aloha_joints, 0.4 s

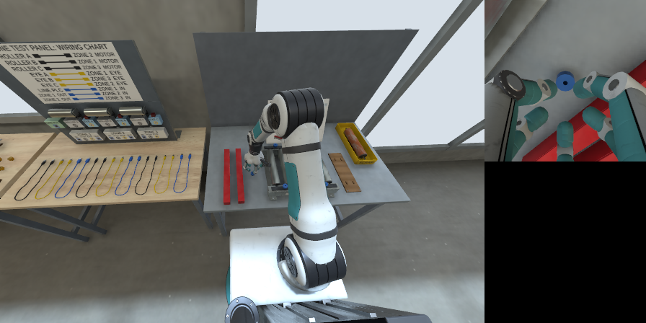R joints -9 41 106 0 32 -70, 568 85 84, 0 0 -100, 17 99 0, 38, tips 0 -27 146, 26 -8 146, 16 22 146, -16 22 146, -25 -8 146. Torso joints 768. Base. Camera 17 183 886, 60 -3 -80, -6 -100 0
[-0.165, 0.713, 1.858, -0.005, 0.565, -1.229, 0.24, 0.000, -0.027, 0.146, 0.026, -0.008, 0.146, 0.016, 0.022, 0.146, -0.016, 0.022, 0.146, -0.025, -0.008, 0.146, 0.768, 0.000, 0.000, 0.000]

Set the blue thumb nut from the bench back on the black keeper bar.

[-0.166, 0.773, 1.841, -0.005, 0.522, -1.223, 0.27, 0.000, -0.029, 0.146, 0.028, -0.009, 0.146, 0.017, 0.024, 0.146, -0.017, 0.024, 0.146, -0.027, -0.009, 0.146, 0.768, 0.000, 0.000, 0.000]
